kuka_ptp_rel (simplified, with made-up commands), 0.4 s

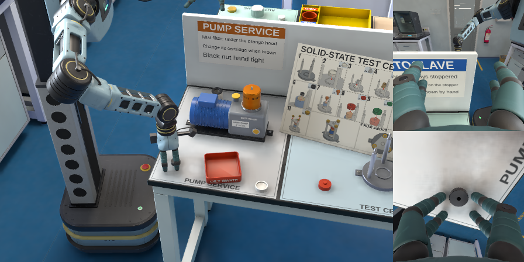R joints 42 87 -80 112 -109 56 -69, 329 -407 817, 0 0 -100, 16 -99 0, 40, tips 19 -28 132, 19 28 131, -19 28 131, -19 -28 131. L joints 24 27 -9 91 116 -95 20, 440 109 1094, -22 -97 -11, -98 22 -1, 112, tips 19 66 131, 19 -66 131, -19 -66 131, -19 66 131. Torso joints 758. Base. Camera 503 -1634 2050, -5 74 -67, 100 3 -5

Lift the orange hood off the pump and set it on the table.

R: PTP_REL {A1 1.50, A2 8.53, A3 2.37, A4 8.71, A5 1.02, A6 -7.19, A7 -2.00}
R: GRIP(77.6)
R: SET_thumb({thumb_x 0.0, thumb_y -19.4, thumb_z -0.3})
R: SET_index({index_x 0.0, index_y 18.5, index_z 0.1})
R: SET_middle({middle_x 0.0, middle_y 19.4, middle_z -0.1})
R: SET_ring({ring_x 0.0, ring_y -19.0, ring_z -0.1})
